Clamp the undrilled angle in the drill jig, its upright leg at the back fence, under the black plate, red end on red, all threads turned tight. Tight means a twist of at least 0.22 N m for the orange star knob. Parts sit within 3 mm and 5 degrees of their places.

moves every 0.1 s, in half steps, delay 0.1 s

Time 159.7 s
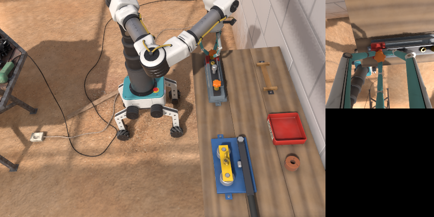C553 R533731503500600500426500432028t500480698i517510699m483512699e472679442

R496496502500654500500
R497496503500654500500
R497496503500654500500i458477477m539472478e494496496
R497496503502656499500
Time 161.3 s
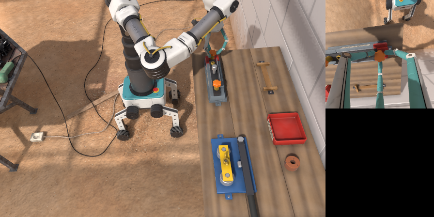C553 R533731503500600500560500580035t500477699i521512699m480513699e472681442

Ri501501500
Rt500499500i501501500m498500500
Rt500498500i501501500
R497498503500474500500i502501500
R497498503500428500500m499500500
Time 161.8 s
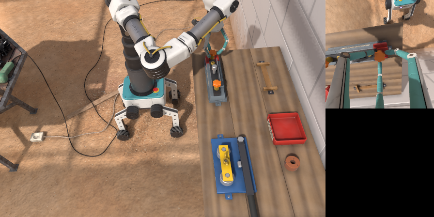C553 R533731503500600500558500581041t500473699i523514699m477514699e472681442

R497498503500384500500t500499500
R498496501499358498500t500499500
R498496501499350498500t500500501e494488496
R496498502499348498500
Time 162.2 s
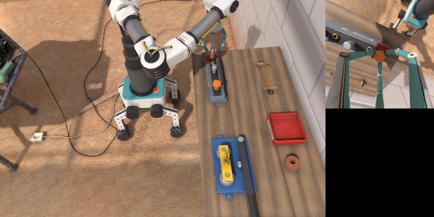C553 R533731503500600501502499600043t500472699i524514699m476514699e472681442

R497498503498348501500
R497498503498346501500
R499496503500346500500
R499498503499346498500
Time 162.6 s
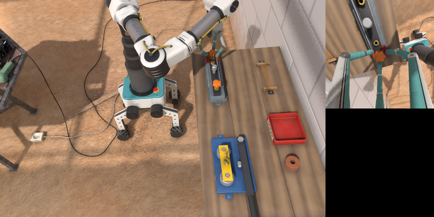C553 R533731503500600500418500557043t500472700i524514699m476514699e472680442

R499498503499346498500
R497498503499346498500
R497496503500368500500t500505500i496497500m503498500
R496496502500408500500i492495500
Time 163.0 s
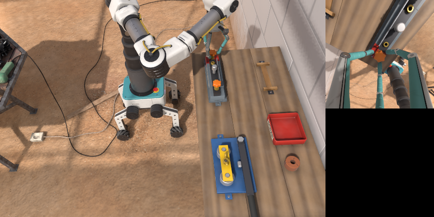C553 R533731503500600500403500476041t500473700i524514699m477514699e472679442

Rt500506500i496498500m503498500
R498498501500490500500t500505500i501500500m503498500
R499498503500532500500t500501500m503498501
R497498503500580500500i501500500m503498500e494494496
